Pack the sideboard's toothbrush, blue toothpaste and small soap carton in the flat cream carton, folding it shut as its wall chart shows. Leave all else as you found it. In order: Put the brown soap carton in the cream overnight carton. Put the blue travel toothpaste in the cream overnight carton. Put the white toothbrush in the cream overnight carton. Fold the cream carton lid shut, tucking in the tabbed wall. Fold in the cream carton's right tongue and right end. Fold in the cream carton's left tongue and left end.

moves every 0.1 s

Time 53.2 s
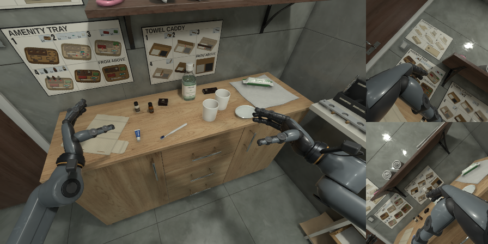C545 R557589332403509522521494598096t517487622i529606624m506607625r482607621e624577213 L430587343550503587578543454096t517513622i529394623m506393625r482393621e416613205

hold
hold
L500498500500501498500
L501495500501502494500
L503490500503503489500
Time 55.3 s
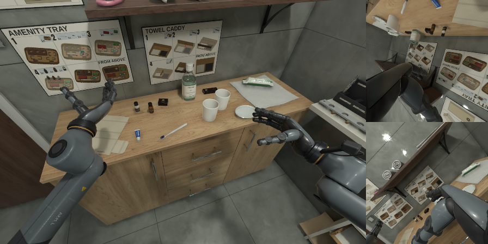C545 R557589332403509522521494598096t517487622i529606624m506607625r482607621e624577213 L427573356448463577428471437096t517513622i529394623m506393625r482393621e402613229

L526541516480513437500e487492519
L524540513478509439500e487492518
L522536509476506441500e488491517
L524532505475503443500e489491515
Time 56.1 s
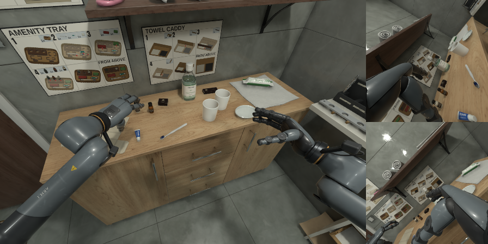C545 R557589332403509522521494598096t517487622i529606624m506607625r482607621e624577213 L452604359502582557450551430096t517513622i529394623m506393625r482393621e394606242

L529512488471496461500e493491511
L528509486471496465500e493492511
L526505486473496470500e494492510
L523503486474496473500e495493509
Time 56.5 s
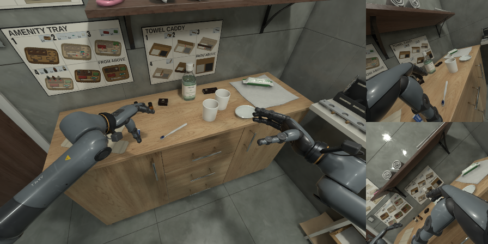C545 R557589332403509522521494598096t517487622i529606624m506607625r482607621e624577213 L465607352544587523477535409096t517513622i529394623m506393625r482393621e391603247

L520501487476496478500e495493508
L517500487478496482500e496494507
L514499489481497485500e497495505
L511499491485497488500e497496504
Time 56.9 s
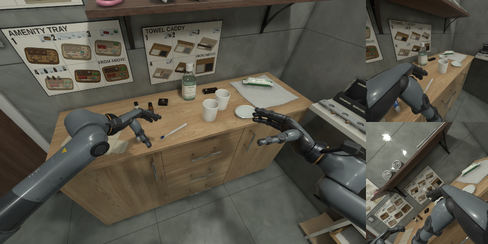C545 R557589332403509522521494598096t517487622i529606624m506607625r482607621e624577213 L473607346565576500488510401096t517513622i529394623m506393625r482393621e390601250

L508499493488498491500e498497503
L506499495492499494500e499498503
L503499498496499497500e499498502
L501500499
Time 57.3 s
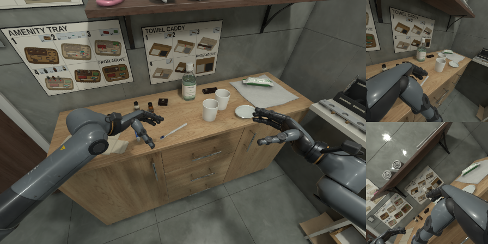C545 R557589332403509522521494598096t517487622i529606624m506607625r482607621e624577213 L475607344570571494491500400096t517513622i529394623m506393625r482393621e389600251

hold
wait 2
R501500502500501500500
R503500507500504499500
R506501514500508497500e497509502
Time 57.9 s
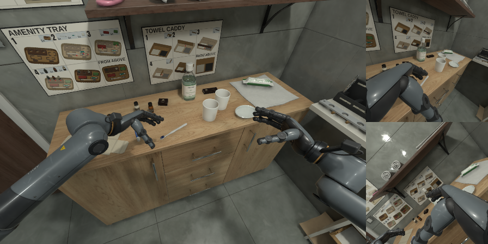C545 R558589333403509524524494597096t517487622i529606623m506607625r482607621e623578214 L475607344570571494491500400096t517513622i529394623m506393625r482393621e389600251

R508503519500511495500e496513504
R507507522498513493500e494518505
R505511521495512492500e492522507
R500517517491509490500e491523509
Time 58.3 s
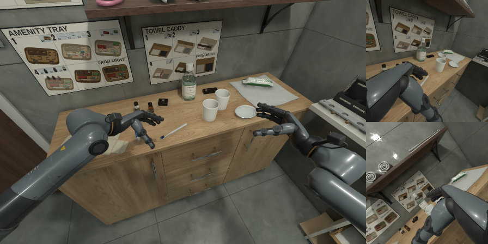C545 R561592343410519539539494592096t517487622i529606623m506607625r482607621e621585216 L475607344570571494491500400096t517513622i529394623m506393625r482393621e389600251

R492521512488505488500e489525511
R484522505488499486500e488524513
R479518498489493482500e490519515
R478514492492488479500e493514517
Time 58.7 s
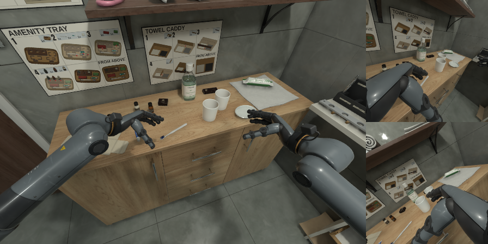C545 R556602345416543534538501592096t517487622i529606623m506607625r482607621e616594221 L475607344570571494491500400096t517513622i529394623m506393625r482393621e389600251

R478509488494484478500e494511517
R481507486495483481500e495508516
R485504487497484485500e496505514
R490503489498488489500e498504510
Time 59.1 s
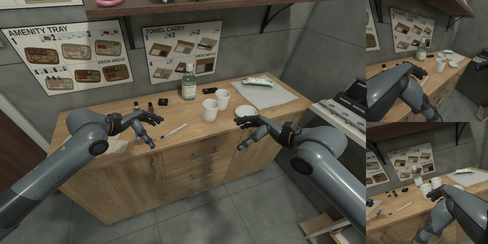C545 R548606339426566512516500599096t517487622i529606623m506607625r482607621e614598228 L475607344570571494491500400096t517513622i529394623m506393625r482393621e389600251

R494501493499493494500e499502506
Re499500503
R500500499500499499500
R500500500
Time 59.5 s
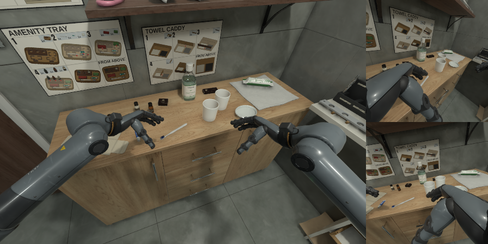C545 R546607337430571507510500600096t517487622i529606623m506607625r482607621e614599229 L475607344570571494491500400096t517513622i529394623m506393625r482393621e389600251

hold
Rt500506502i500497501m500492500r500495500
Rt499516502m500491500r501486503
Rr502483503
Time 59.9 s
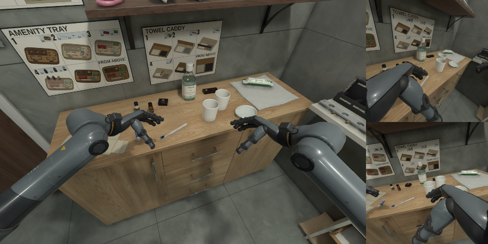C545 R546607337430571507509500600092t517494624i529604624m506601625r483601622e614599229 L475607344570571494491500400096t517513622i529394623m506393625r482393621e389600251

Rt500514500r502483502
Rt501509499r502483500
Rr501483499
Rt500503500r501484498
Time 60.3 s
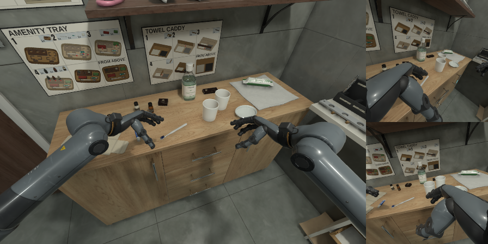C545 R546607337430571507509500600075t517509624i529603624m506598625r485578624e614599229 L475607344570571494491500400096t517513622i529394623m506393625r482393621e389600251

Rr501484497
Rr501484496
Rr501485495
Rr501485494
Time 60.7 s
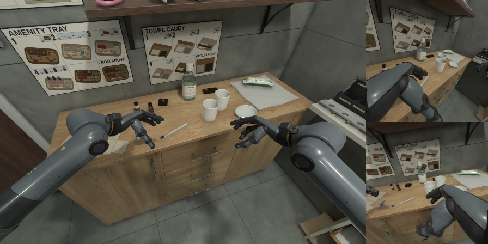C545 R546607337430571507509500600074t517510624i529603624m506598625r486558619e614599229 L475607344570571494491500400096t517513622i529394623m506393625r482393621e389600251

Rr501486493
Rr501487492
Rr501487491
Rr501488490 B500500505
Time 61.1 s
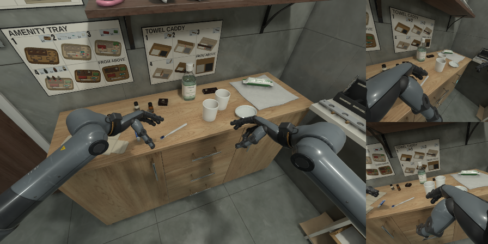C545 R546607337430571507509500600074t517510624i529603624m506598625r488540609e614599229 L475607344570571494491500400096t517513622i529394623m506393625r482393621e389600251

Rr501489490 B500500513
Rr501490489 B500500524
R499500500r501491488 B500500534
Rr500493489 L498500500 B500500543
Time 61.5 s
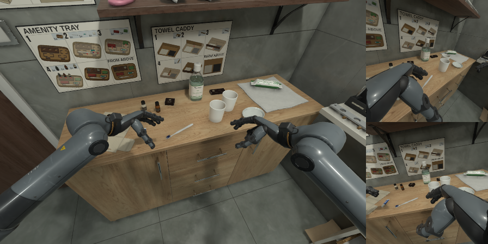C545 R546607337430571507509500600074t517510624i529603624m506598625r489527595e614599229 L475607344570571494491500400096t517513622i529394623m506393625r482393621e389600251

R499500500r500496492 B500500550
R499500500r500499494 B500500557
Rr500500495 B500500563
Rr500500495 B500500569
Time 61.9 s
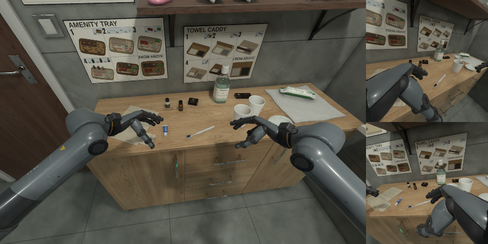C545 R546607337430571507509500600074t517510624i529603624m506598625r489523585e614599229 L475607344570571494491500400096t517513622i529394623m506393625r482393621e389599251

R499500500r500501495 L499500499 B500500575
Rr500501495 B500500579
Rr500501496 B500500582
Rr500501495 B500500583
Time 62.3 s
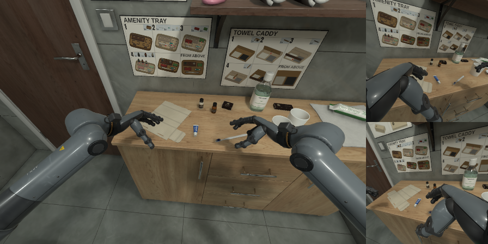C545 R546607337430571507509500600074t517510624i529603624m506598625r489524579e614599230 L475607344570571494491500400096t517513622i529394623m506393625r482393621e389599250

Rr500502496 B500500583
Rr500502496 B500500583
R500499500r500502496 B500500582
Rr500502496 B500500579
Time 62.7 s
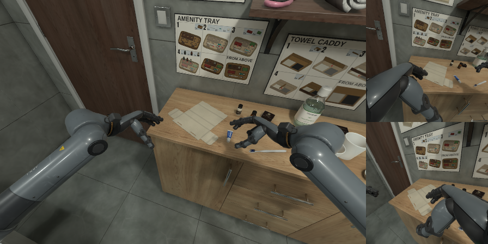C545 R546607337430571507509500600074t517510624i529603624m506598625r488526574e614599230 L475607344570571494491500400096t517513622i529394623m506393625r482393621e388599250

Rr500502496 B500500574
Rr500502496 B500500568
Rr500502496 B500500563
Rr500502496 B500500556
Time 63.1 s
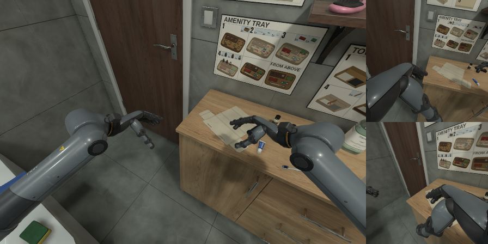C545 R546607337430571507509500600074t517510624i529603624m506598625r488529568e614599230 L475607344570571494491500400096t517513622i529394623m506393625r482393621e389599250

Rr500503496 B500500547
R501500499r500503497 L501500500 B500500539
Rr500503497 B500500530
Rr500503497 B500500521
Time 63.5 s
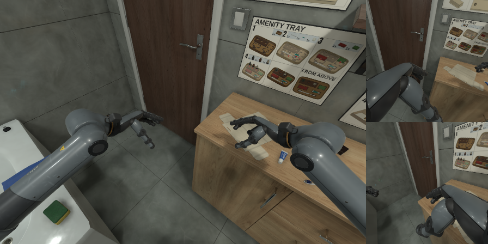C545 R546607337430571507509500600074t517510624i529603624m506598625r488533564e614599230 L475607344570571494491500400096t517513622i529394623m506393625r482393621e389599250

R501500500r500503497 L501500500 B500500511
R502500500r500503497 B502500504
Rr500503498 L501500500 B511500500
L501500501 B523500499
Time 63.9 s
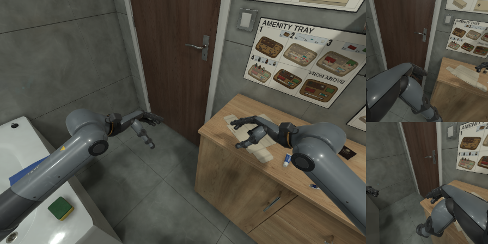C545 R546607337430571507510499600074t517510624i529603624m506598625r487537560e614599231 L475607344570571494491501400096t517513622i529394623m506393625r482393621e389600252

L501501504499500500500 B535500499
B546500499
B555500500
L500501501 B561500500
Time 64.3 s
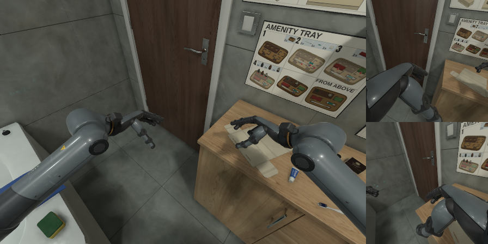C545 R546607337430571507510500600074t517510624i529603624m506598625r487538559e614599230 L476607344570571493491500400096t517513622i529394623m506393625r482393621e389600251

B565500500
B565500500
B562500500
B557500500
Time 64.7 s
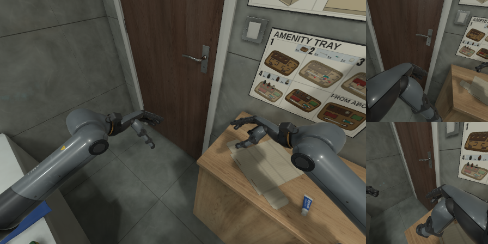C545 R546607337430571507510500600074t517510624i529603624m506598625r487538559e614598228 L475607344570571493491500400096t517513622i529394623m506393625r482393621e389599250

B550500500
B539500500
B528500500
B515500500
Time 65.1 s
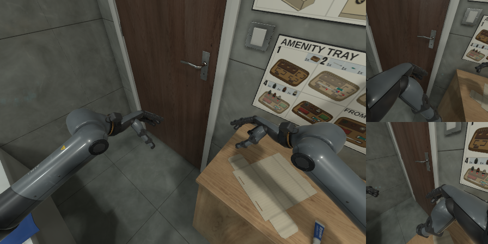C545 R546607337430571507509500600074t517510624i529603624m506598625r487538559e614598228 L475607344570571493491500400096t517513622i529394623m506393625r482393621e389599250

B505500497
B500500488
B499500475
B499500460
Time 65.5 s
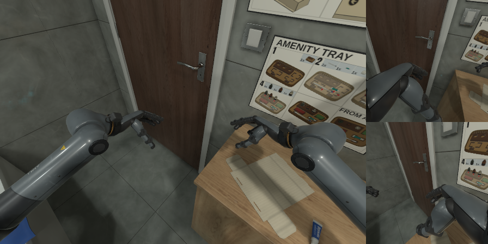C545 R547607337430571507509500600074t517510624i529603624m506598625r487538559e614599230 L476607344570571493491500400096t517513622i529394623m506393625r482393621e389600251

R502501501 L502500501 B500500448
B500500439
R501500499 L502500500500501500500 B500500433
B500500427
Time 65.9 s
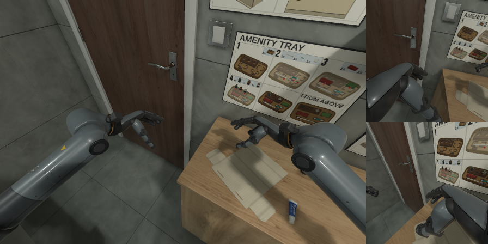C545 R547607337430571507510500600074t517510624i529603624m506598625r487538559e614598229 L476607344570571493490500400096t517513622i529394623m506393625r482393621e389600251

R500500499 B500500424
B500500422
B500500424
L500499499 B500500428
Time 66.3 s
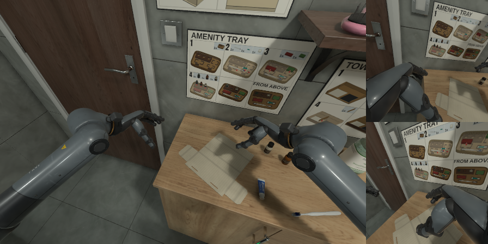C545 R547607337430571507510500600074t517510624i529603624m506598625r487538559e614598229 L476607344570571493490500401096t517513622i529394623m506393625r482393621e389600251

B500500435
B500500444
B500500455
R499499500 L499500500 B500500467
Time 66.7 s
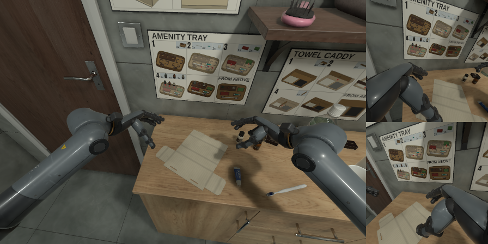C545 R547607337430571507510500600074t517510624i529603624m506598625r487538559e614598229 L476607344570571493490500401096t517513622i529394623m506393625r482393621e389599251

B500500480
B500500492
R498500501 L498500500500499500500
hold
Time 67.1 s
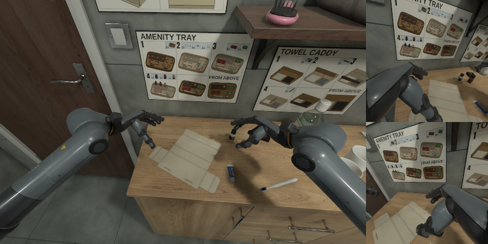C545 R546607337430571507509500600074t517510624i529603624m506598625r487538559e614599229 L476607344570571493490500400096t517513622i529394623m506393625r482393621e389599251

hold
hold
R503500501
R514502508501502499500
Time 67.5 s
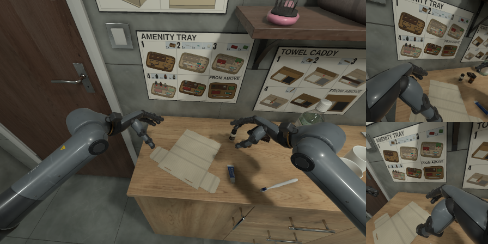C545 R547607337430571507510500600074t517510624i529603624m506598625r487538559e614599229 L475607344570571493491500400096t517513622i529394623m506393625r482393621e389600251

R527505515502504497500
R538506520502505496500
R544505523502505495500
R546502525502506495500
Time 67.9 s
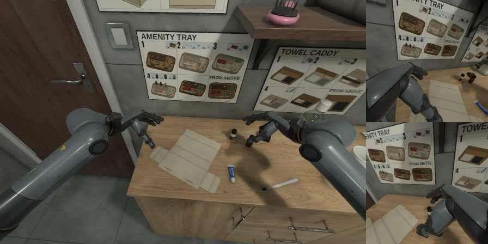C545 R562609346434574513516496599074t517510624i529603624m506598625r487538559e616596230 L475607344570571493491500400096t517513622i529394623m506393625r482393621e389600251

R544500524503506495500
R544500524503506495500
R544504523502506495500
R542514523502506496500
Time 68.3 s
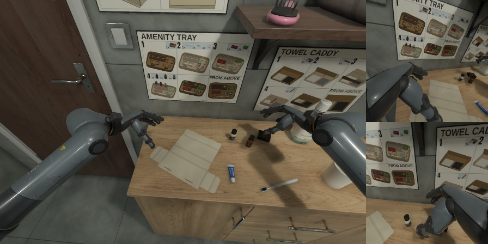C545 R581610356441578521524492597074t517510624i529603624m506598625r487538559e617593235 L475607344570571493491500400096t517513622i529394623m506393625r482393621e389600251

R537525520502505496500
R531533517502504497500
R526534514502504497500
R519529510502503497500
